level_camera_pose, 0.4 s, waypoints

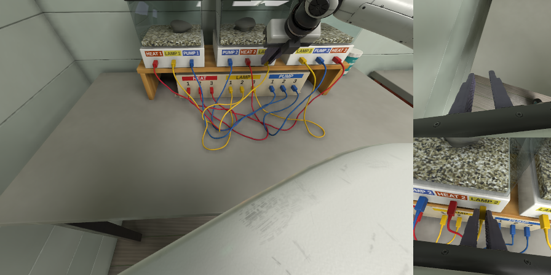R 219 237 556, -3 75 66, 100 0 5, 13. L -495 200 60, -17 93 34, 89 0 45, 30. Base. Head -27 51. Camera 416, 0 78 63, 100 0 0
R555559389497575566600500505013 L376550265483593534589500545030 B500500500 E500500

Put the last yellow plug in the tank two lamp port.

R555560394497573568600500504000 L376550266483593534589500545030
